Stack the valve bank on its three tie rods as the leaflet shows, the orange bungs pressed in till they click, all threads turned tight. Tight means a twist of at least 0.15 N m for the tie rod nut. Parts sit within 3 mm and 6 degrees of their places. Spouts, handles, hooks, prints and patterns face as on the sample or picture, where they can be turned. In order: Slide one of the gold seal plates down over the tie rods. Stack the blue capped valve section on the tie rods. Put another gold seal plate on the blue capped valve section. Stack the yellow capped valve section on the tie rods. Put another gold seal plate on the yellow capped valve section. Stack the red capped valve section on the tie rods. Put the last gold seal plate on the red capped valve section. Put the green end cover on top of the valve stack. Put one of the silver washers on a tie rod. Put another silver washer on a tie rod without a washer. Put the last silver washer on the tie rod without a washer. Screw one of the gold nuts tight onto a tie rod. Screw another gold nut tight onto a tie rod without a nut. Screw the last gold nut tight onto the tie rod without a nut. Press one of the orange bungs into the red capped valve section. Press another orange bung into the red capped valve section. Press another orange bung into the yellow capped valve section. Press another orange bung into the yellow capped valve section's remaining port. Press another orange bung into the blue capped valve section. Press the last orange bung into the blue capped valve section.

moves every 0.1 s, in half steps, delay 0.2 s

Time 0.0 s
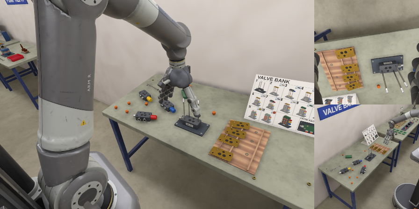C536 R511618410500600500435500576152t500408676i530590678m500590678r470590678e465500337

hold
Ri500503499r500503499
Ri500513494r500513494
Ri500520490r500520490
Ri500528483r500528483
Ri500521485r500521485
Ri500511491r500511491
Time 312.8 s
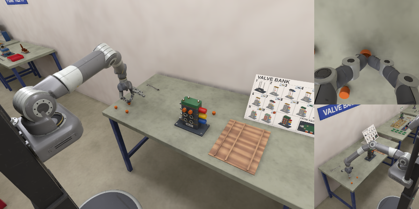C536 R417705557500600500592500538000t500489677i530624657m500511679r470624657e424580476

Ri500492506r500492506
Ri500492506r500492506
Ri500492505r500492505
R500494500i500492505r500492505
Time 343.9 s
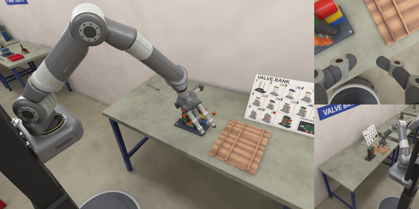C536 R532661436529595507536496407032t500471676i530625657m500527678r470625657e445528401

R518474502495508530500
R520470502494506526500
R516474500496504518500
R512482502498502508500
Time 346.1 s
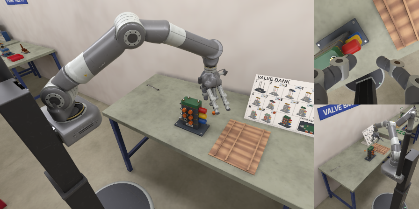C536 R553651458500600500532500405032t500471676i530625657m500527678r470625657e471541424

B555501511
B553501509
B545500507
B534500506
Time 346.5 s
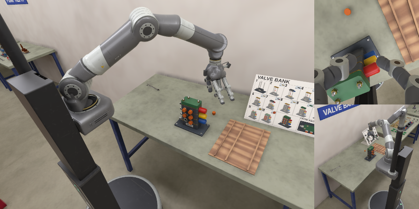C536 R566652480500600500535500406032t500471676i530625657m500527678r470625657e484541442

B519500505
B508500504
B506500506
B508500508
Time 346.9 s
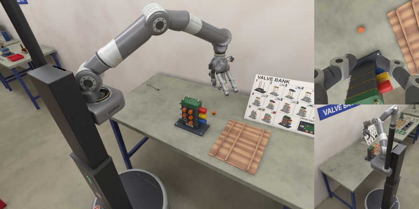C536 R575652496500600500537500407032t500471676i530625657m500527678r470625657e493541456

B506500506
hold
hold
hold
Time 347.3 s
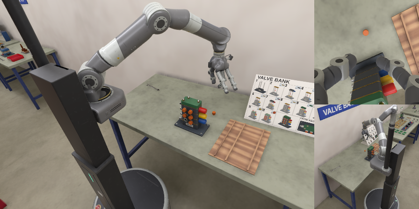C536 R575652501500600500539500408032t500471676i530625657m500527678r470625657e495541460

hold
hold
hold
hold
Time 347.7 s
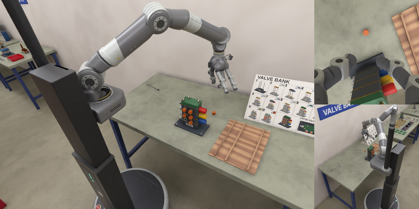C536 R575652501500600500539500408032t500471676i530625657m500527678r470625657e495541460

hold
hold
R500504504
R500516508
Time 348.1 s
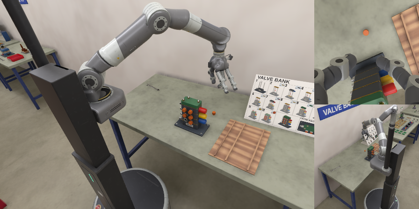C536 R575652500500600500539500408032t500471676i530625657m500527678r470625657e495541460

R500552508
R500588506
R498612500
R498618496
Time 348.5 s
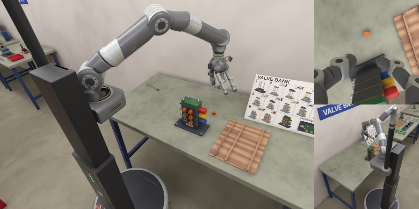C536 R575657502500600500538500408032t500471676i530625657m500527678r470625657e496544461

R496618492e528566502
R498612492e526568500
R500588494e518556502
R498558496e510536502
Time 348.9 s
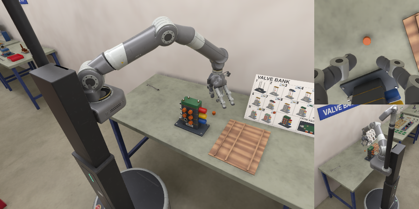C536 R574682501499600500539500408032t500471676i530625657m500527678r470625657e502558463

R498526498
hold
hold
hold
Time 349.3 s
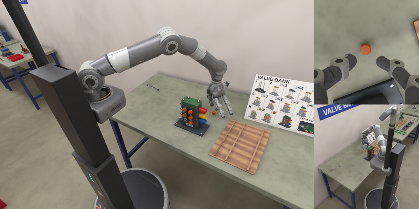C536 R574697500500600500539500408032t500471676i530625657m500527678r470625657e505567463

hold
hold
R502498500
hold
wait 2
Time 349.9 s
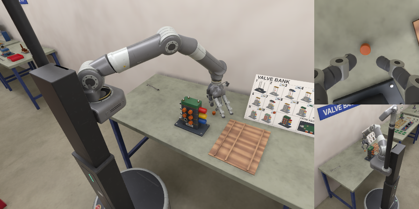C536 R574696500500600500539500408032t500471676i530625657m500527678r470625657e505567463

R498524500t500505500m500495500
R498546500
R498544500m500495500
R500528500t500504500m500495500
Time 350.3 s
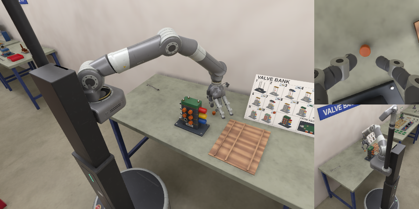C536 R574700500500600500539500408029t500473676i530625657m500525678r470625657e505568463

R498512500t500504500m500495500
Rt500504500m500495500
Rt500504500m500495500
R500500500t500504500m500495500
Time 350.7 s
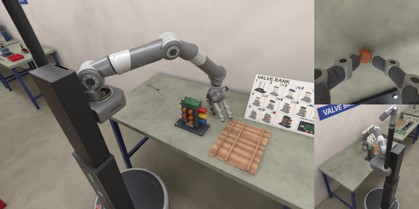C536 R574705500500600500539500408018t500478676i530625657m500519678r470625657e506574464

Rt500504500m500495500
Rt500504500m500495500
Rt500504500m500495500
Rt500504500m500495500
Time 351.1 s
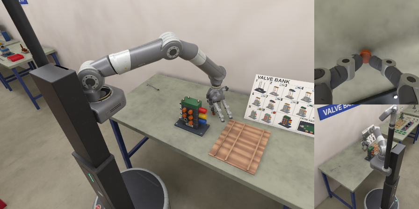C536 R574705500500600500539500408008t500482676i530625657m500513678r470625657e506574464

R500500500t500504500m500496500
Rt500504501
Rt500504498i500499501m500492496r500499501
Rt500514493i500494505m500476487r500494505
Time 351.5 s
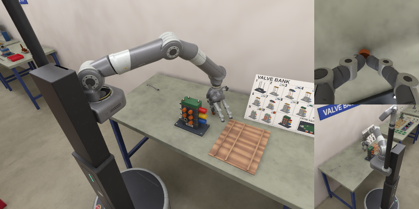C536 R574705500500600500539500408000t500485676i530625657m500509679r470625657e506573464

Rt500524486i500493506m500462475r500493506
Rt500528484i500492506m500458471r500492506
R500500500i500492506r500492506
R500492500i500492506r500492506
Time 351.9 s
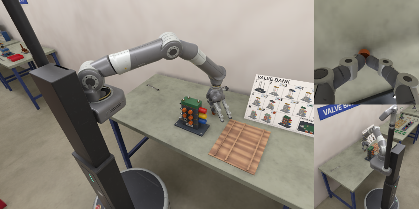C536 R574705500500600500539500408000t500486676i530619661m500509678r470619661e506573464

R500482500i500492505r500492505
R500464500i500492505r500492505
R500446500i500492505r500492505
R502420502i500492505r500492505e488446490
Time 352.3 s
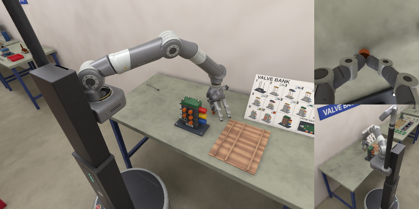C536 R574702500500600500539500408000t500486676i530609668m500509678r470609668e506572464

R502396502i500492505r500492505e484436488
R502380504500500502500i500493504r500493504e478430490
R502376504e474432494
R502374504e472434494
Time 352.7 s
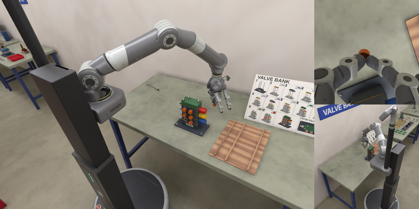C536 R574683500501600500538500408000t500486676i530600674m500509678r470600674e503560462

R502374504498500502500e472442494
R502376502
R500386498
R496422496
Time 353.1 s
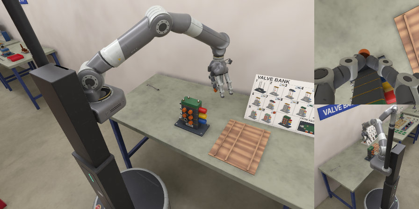C536 R575655501500600500538500408000t500486676i530597676m500509678r470597676e496545460

R496460494
R498486496
hold
hold
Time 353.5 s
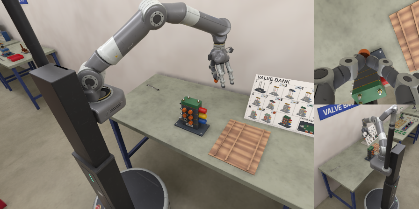C536 R574640500500600500538500408000t500486676i530597676m500509678r470597676e491536460

hold
hold
B497500500
B489500500
B478500500
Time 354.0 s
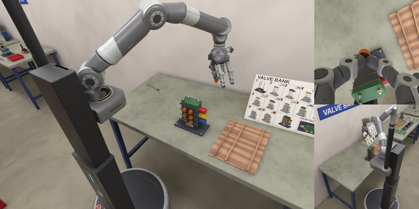C536 R574640500500600500538500408000t500486676i530597676m500509678r470597676e491536460

B466500500
B456500500
B448500499
B442500499
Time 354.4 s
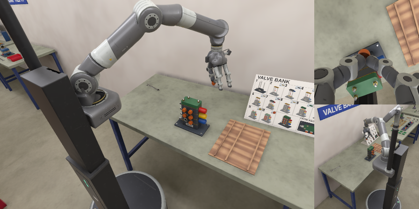C536 R567640491499600499538500408000t500486676i530597676m500509678r470597676e486537453

B438500500
B436500500
B437500500
B440500500
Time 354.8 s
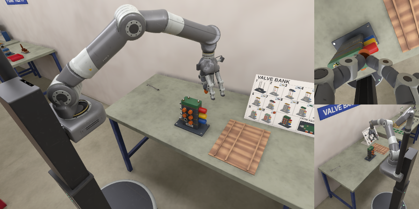C536 R551640470500600500538500408000t500486676i530597676m500509678r470597676e471536433

B446500500
B453500500
B462500500
B472500500
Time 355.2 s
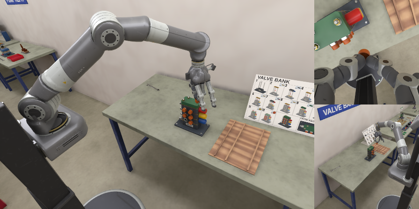C536 R535640449500600500538500408000t500486676i530597676m500509678r470597676e454536411

B483500500
hold
hold
R498506500500500500500 B500500500
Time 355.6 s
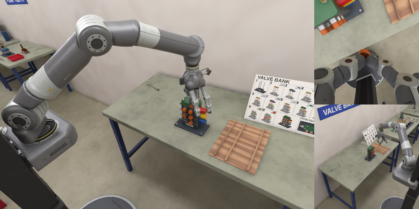C536 R529640441500600500538500408000t500486676i530597676m500509678r470597676e446536401

R490512496502500498500
R482524494506496492500
R480536498510494486500
R478542502516492482500
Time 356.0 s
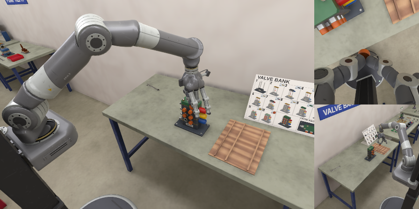C536 R528642441501600501539500408000t500486676i530597676m500509678r470597676e446535400

R480538502520492476500
R482534502520492474500
R482534504520492474500
R482536506522492474500
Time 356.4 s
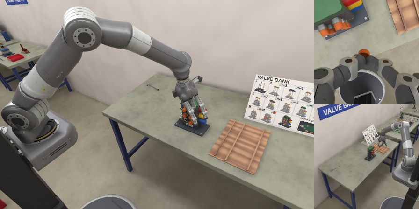C536 R524651441516598513545504411000t500486676i530597676m500509678r470597676e442529393

R484536506522492472500
R484536504520492472500
R484538506520492474500
R484540506522492474500
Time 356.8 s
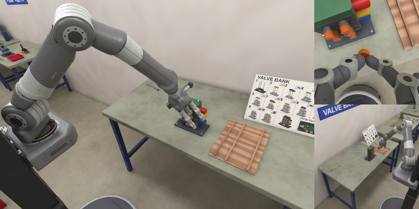C536 R520659443534589529552508415000t500486676i530597676m500509678r470597676e439526386

R486542506524494474500
R484542506524492474500e534544477
R486544508524492472500e540556473
R484546510525492470500
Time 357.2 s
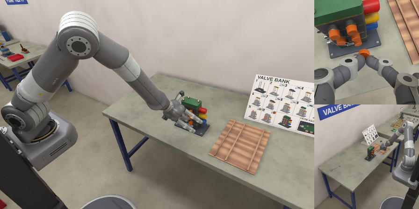C536 R517667445549575544558510419000t500486676i530597676m500509678r470597676e443530381

R486548510525490470500
R486550510525488470500
R486550512525490468500
R488548512525490468500
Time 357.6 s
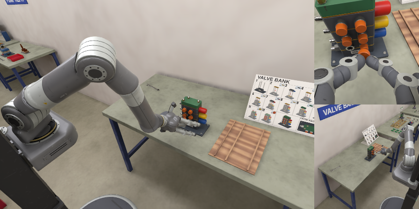C536 R514677448559554560566510426000t500486676i530597676m500509678r470597676e453546373

R490546512525490470500
R490548514525488470500
R492548518525488470500
R494552522522490472500
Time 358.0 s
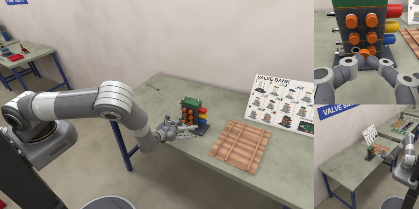C536 R512686451564526573574507433000t500486676i530597676m500509678r470597676e460574362

R496552526518492474500
R500536524512496484500
R504518518506500494500
R504504510
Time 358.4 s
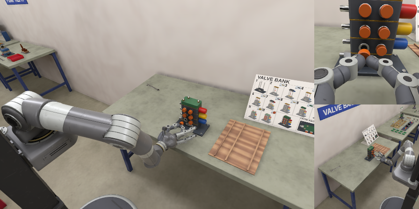C536 R511696456561502579579500439000t500486676i530597676m500509678r470597676e460603359

R502502504
hold
R500500500
R502500502
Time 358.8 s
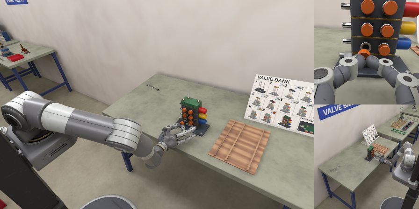C536 R512697458561500579579500439000t500486676i530597676m500509678r470597676e460609361

R512500512e504496516
R522498524
R520498524
R514500516
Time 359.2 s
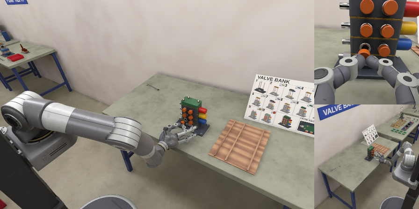C536 R514697460561500579579500439000t500486676i530597676m500509678r470597676e460609362

R512500512
R512500516
R512500516
R510500514
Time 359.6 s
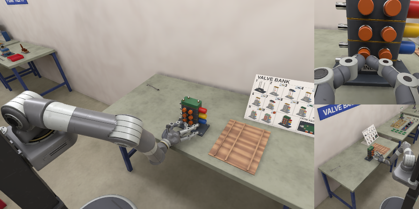C536 R517697464561500579579500439000t500486676i530597676m500509678r470597676e461609366

R508500512
hold
hold
R506500506500500500500t500525487i500502499m500462475r500502499
R502500502t500513493i500513492m500479487r500513492
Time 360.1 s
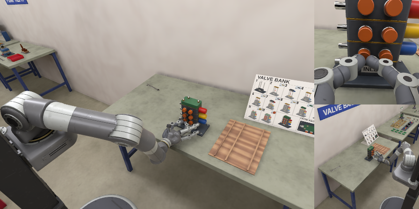C536 R518697464561500579579500439000t500486676i530597676m500509678r470597676e461610367

Rt500500498i500517490m500501497r500517490
Rt500495500i500521485m500509500r500521485
Rt500494501i500516489m500510501r500516489
Rt500493502i500511491r500512491
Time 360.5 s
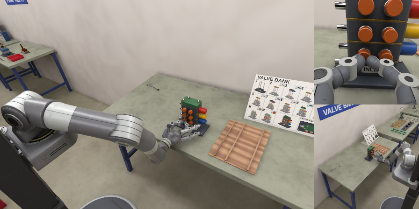C536 R518697465561500580580500439001t500486675i530610668m500510677r470610668e461610367

R498498498t500490502i500506495m500505501
R488498486t500481501m500511500
R475496468t500477500m500518500
R463478451t500476500m500524500
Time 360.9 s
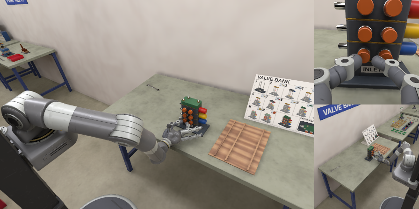C536 R517697464561500579579500439018t500478676i530624658m500519678r470624658e461610367

R457460443t500484500m500519500
R463464455
R477478470
R490490488
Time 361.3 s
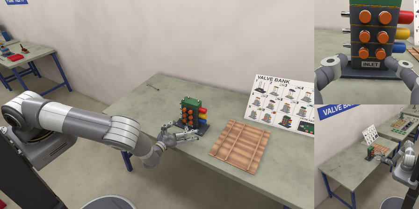C536 R509692453561500579579500439065t500455676i530624657m500543679r470623658e460604358

hold
R498500500
hold
hold
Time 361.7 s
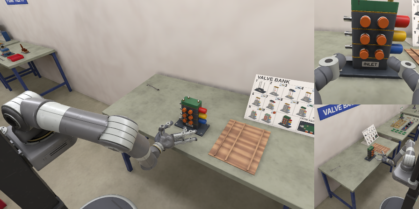C536 R507690451561500579579500439070t500453676i530624657m500546678r470623658e459601354

hold
hold
hold
hold
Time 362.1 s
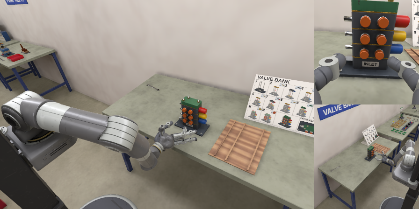C536 R507690451561500579579500439070t500453676i530624657m500546678r470623658e459601354

hold
hold
hold
hold
